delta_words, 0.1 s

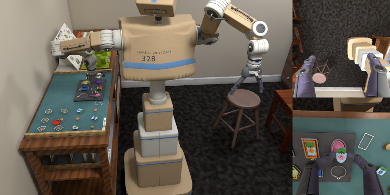R -366 1007 1501, 1 100 0, 3 0 -100, 24, tips 0 -20 146, 0 21 146. L 481 725 1063, 0 100 0, -99 0 -11, 126, tips 0 75 146, 0 -74 147. Base. Camera 1070, -1 58 82, 100 1 0

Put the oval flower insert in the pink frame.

R left 1 down 10 away 8 ccw 1 tipleft 1 close 3t500501499i500499500 L tipaway 0 B500500500
